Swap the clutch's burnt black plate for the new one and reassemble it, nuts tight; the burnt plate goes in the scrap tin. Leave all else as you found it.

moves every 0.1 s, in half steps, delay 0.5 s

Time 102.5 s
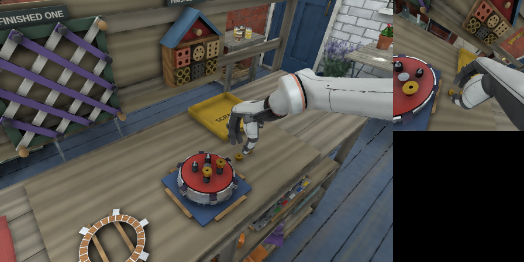C539 R540628395500600500464500593029t521541677i534592678m509592678r486557594l470556584e603532279

R469470459498558499500
R469484456497558497500
R467494452497556497500
R466504451496554499500
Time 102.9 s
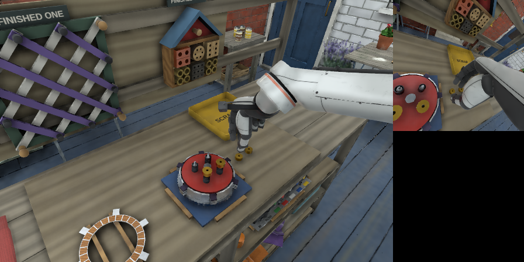C539 R536620389499600500499500600029t521541677i534592678m509592678r486557594l470556584e604532277

R469512453496548499500
R472518456496538499500
R478524466496524499500
R488530480496512499500
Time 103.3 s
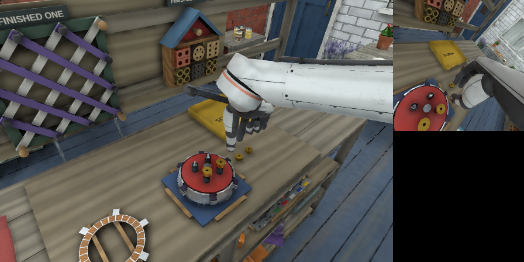C539 R529613380499600502548499588029t521541677i534592678m509592678r486557594l470556584e596533284

R498528490
R499520494
R501510496
R501504498
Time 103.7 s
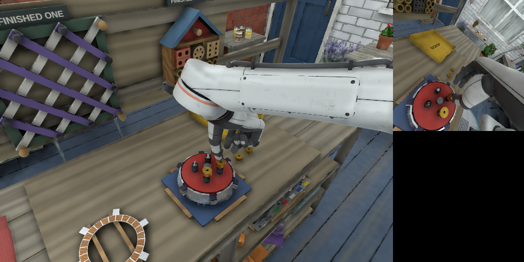C539 R523614371499600502572499569029t521541677i534592678m509592678r486557594l470556584e588534288

Rt500499500
hold
Rt500498500
R503500500
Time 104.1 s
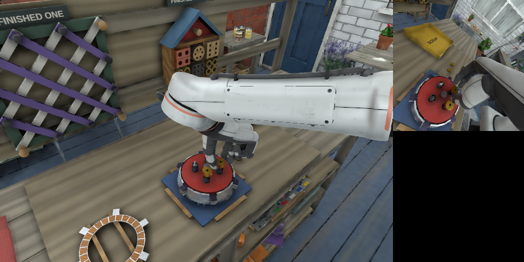C539 R521620368500600501576500565029t521541677i534592678m509592678r486557594l470556584e585535289

Rt501499501i499499500m500499500
R501502498t500503501i499495500m500495500
R500504497t500504500i500495500
Rt500505500i500495500m500495500
Rt500505500i500500499m500495500
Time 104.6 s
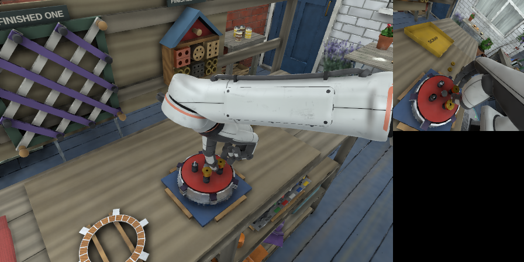C539 R521620368500600500576500565029t521542676i534592678m509592678r486557594l470556584e585535289

R501500498500490500500t500504500i500500499m500495500
R503500500500474500500t500499500m500495500
R503498500500456500500t500506498i499495499m500498499r500500499
R503498500502444501500t501515495i498491498m500495497r500500496l500500497
R503498500502436501500t502523493i498488497m500492496l501500496
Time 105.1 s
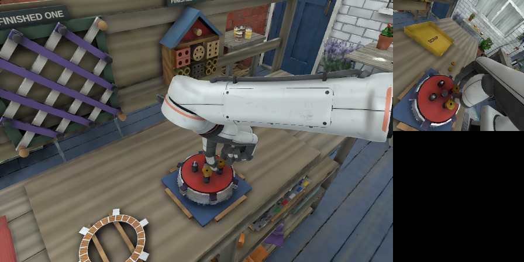C539 R521621368500600500576500565020t521546677i534589679m509586678r486557594l470556584e585535289

R503498500500434503500t502522493m500491496r500500496l501501496
R504498501500434503500r500500496l501501496
R504498501502436501500r500500496
R502498501502436501500m499492496r499501496l500501497
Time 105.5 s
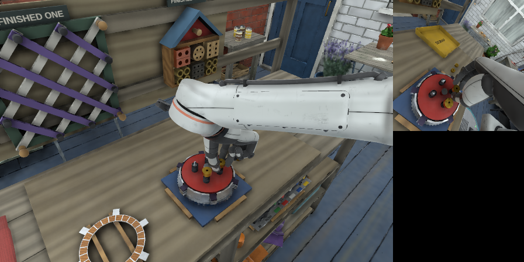C539 R521621368501600500558500582017t522547677i534588678m509583678r486557593l470556584e593533284

R502498501499436502500r499501496l500501497
R502498501499440502500
R502498501500448503500r500501496l500501497
R504500501500452503500
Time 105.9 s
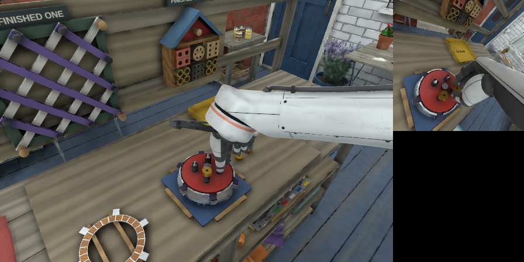C539 R521621368500600500517500599015t522549676i534588678m509583677r486557588l470557579e603532278

R503498503500454503500
R502498501499456502500i498488496r500502498l500501499
R502500501499458502500
R502500501499458502500
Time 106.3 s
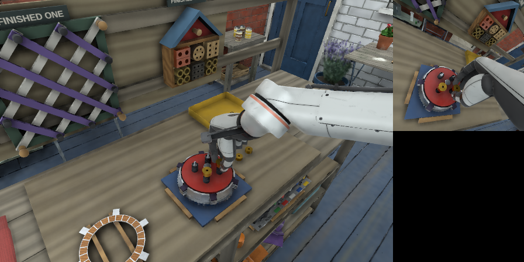C539 R521621368501600500469501595015t521549676i534588678m508583677r486558583l469558575e610533272

R502498501499456502500
R502498501499456502500
R500498503499454502500
R500500503499450502500
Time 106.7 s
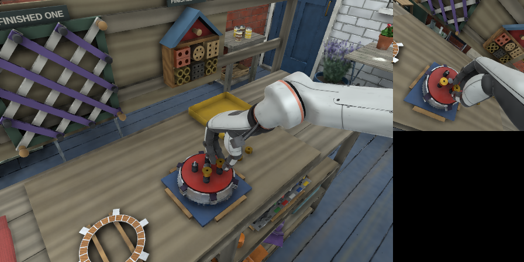C539 R522621369501600500435501576015t521549676i534588678m508583677r486559580l469560573e610533270

R500498503499450502500
R500498503497454500500
R500498503497464500500
R502496501497476500500
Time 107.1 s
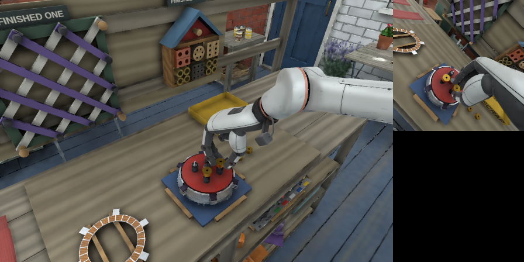C539 R522621369501600501416500554015t521549676i534587678m508583677r486560580l469560573e607533272

R500496500499486502500
hold
R500498500498500499500
hold
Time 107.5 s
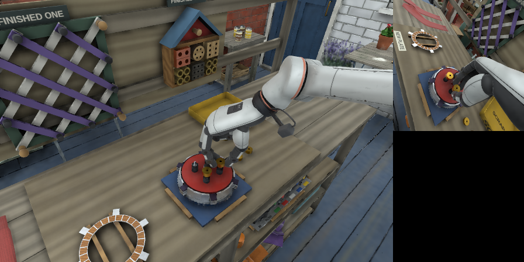C539 R522621370500600501401500517015t522549676i534587678m508583677r486560580l469560573e602532281

hold
R503490500
R503482500
R507472504500502500500
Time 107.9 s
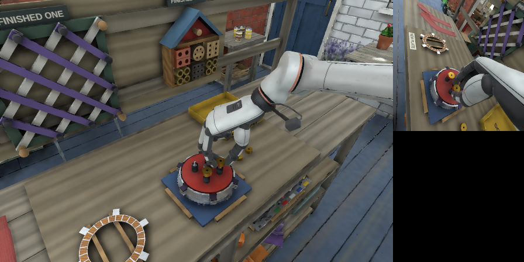C539 R521621370499600500400499508015t522549676i534587678m508583677r486560580l469560573e601533283

R516470506500504500500t500515495i498492497m500495498r499501499l500500499
R534476512498510499500t500514496i498492498
R552484519498518499500
R568494528500526500500t501515495i498491498
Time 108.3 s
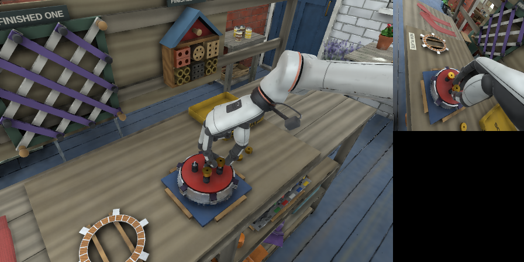C539 R522620370500600500400500508015t522549676i534587678m508583677r486560580l469560573e601533283

R580502532500532500500
R586508537500536500500t501518494i498489496m500493497
R587512539500540497500t501519494i498488496m500492497
R586520537500540497500t502520493
